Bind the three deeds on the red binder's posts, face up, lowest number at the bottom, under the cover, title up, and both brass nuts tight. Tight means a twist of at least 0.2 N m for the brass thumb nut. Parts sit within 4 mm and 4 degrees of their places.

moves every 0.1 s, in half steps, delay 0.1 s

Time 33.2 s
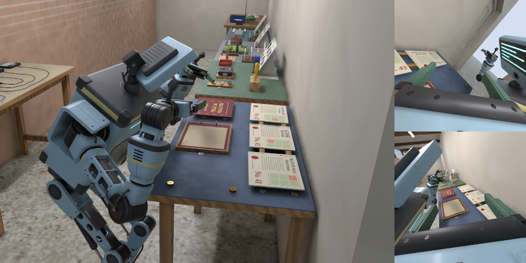C522 R498602570542507590591492458110e454671511 L512613692537507407415461464110e470682752

hold
E490498
E465493
E431485
E401479
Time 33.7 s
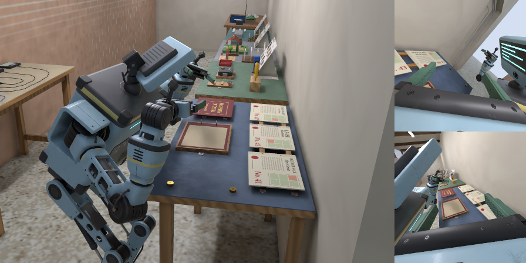C522 R498602570542507590591492458110e454671511 L512613692536507407415461464110e470682752

E383475
E383475
E402479
E436486
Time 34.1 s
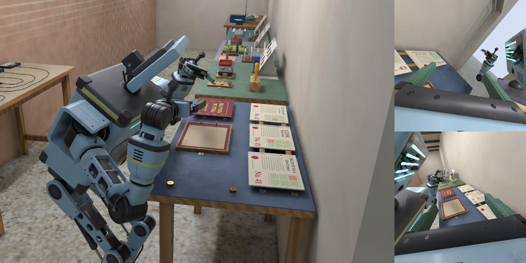C522 R498602570542507590591492458110e454671511 L512613692536507407415461464110e470682752

hold
hold
hold
hold
